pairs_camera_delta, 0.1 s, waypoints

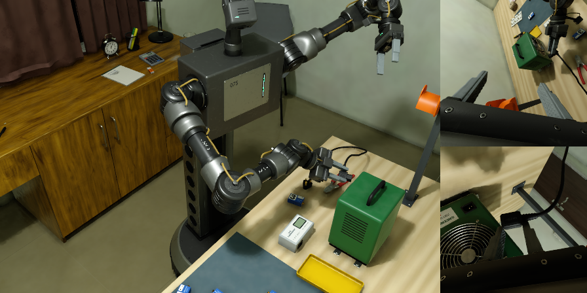R 431 98 1495, 89 37 28, 27 -90 34, 32. L 543 -265 1386, -13 97 -22, -9 21 97, 92. Base. Camera 1187, 0 -78 -63

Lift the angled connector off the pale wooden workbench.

R: position x=+5 y=-60 z=-48 rotation rx=+4.9 ry=-1.7 rz=-6.0 grip=-32 | L: position x=+0 y=+0 z=+0 rotation rx=+0.1 ry=+0.7 rz=+0.2 | base forward=+0 left=+0 turn_left=+0.0
